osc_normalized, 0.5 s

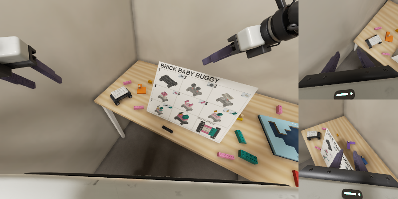R 532 -233 324, 58 27 -77, 42 -91 0, 40. L 407 387 299, 41 19 -89, 39 -92 -2, 72. Base. Head 2 51. Camera 146 3 537, 63 2 -78, 4 -100 0

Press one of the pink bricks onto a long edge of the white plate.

[0.000, 0.000, 0.000, 0.000, 0.000, 0.000, 0.37, -0.304, -0.355, -0.308, -0.426, 0.165, -0.276, -0.12, 0.000, 0.000, 0.000, 0.000, 0.000]
